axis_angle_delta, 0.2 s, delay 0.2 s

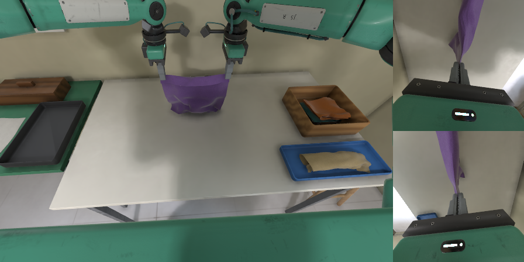R 654 -146 213, -1 1 -100, 100 1 -1, 2. L 657 94 215, 0 -1 -100, -100 -1 0, 3. Head -3 53. Camera 131 -4 573, 60 -3 -80, -5 -100 0

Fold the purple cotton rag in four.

right position: -4.3 -0.1 -4.3; gripper: 0.1
left position: -4.2 0.0 -4.3; rotation: -0.29 0.24 -0.93 0.1; gripper: 0.0
